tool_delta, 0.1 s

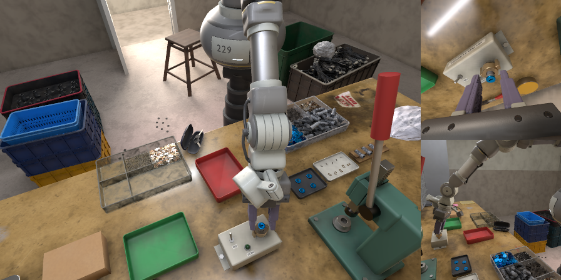R 93 522 250, -1 94 -35, 100 0 -1, 34. Camera 1310, -3 71 70, 100 5 0

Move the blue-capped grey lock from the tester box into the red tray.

R499500506500500500500
